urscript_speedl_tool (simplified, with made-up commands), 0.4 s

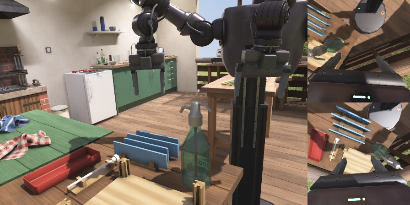R -23 151 690, 0 100 0, 99 0 -11, 76. L 297 157 610, -6 99 8, 99 7 -15, 110. Base. Camera 1239, -2 27 96, 100 6 0

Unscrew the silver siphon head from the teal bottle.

right: speedl(in_tool([-0.029, 0.071, -0.009, 0.00, 0.01, -0.92]), a=5)
right: rq_move(81)
left: speedl(in_tool([-0.009, 0.009, 0.069, 0.51, 0.49, -0.60]), a=5)
left: rq_move(0)
set_base([0.000, 0.000, 0.000])
